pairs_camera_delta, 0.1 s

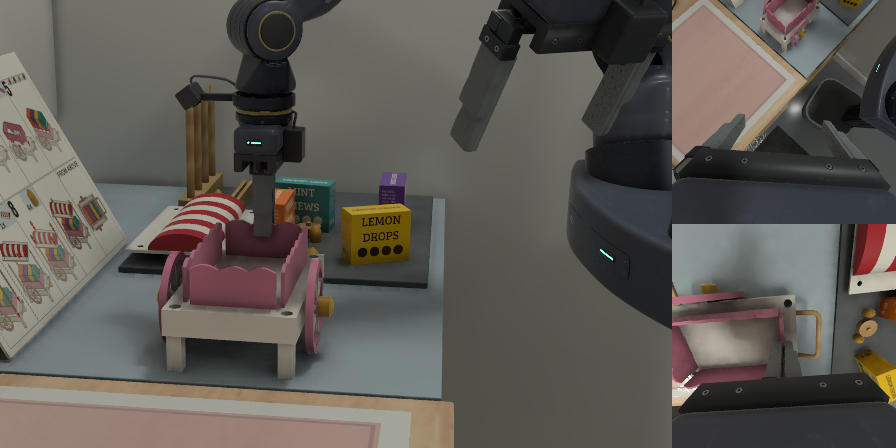R -83 0 1216, -2 96 28, 12 -27 95, 3. L 138 -70 727, -26 74 62, 85 -13 52, 110. Base. Camera 444, 2 -96 -28

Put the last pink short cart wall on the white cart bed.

R: position x=+0 y=+2 z=+0 grip=+10 | L: position x=+0 y=+0 z=+0 | base forward=+0 left=+0 turn_left=+0.0
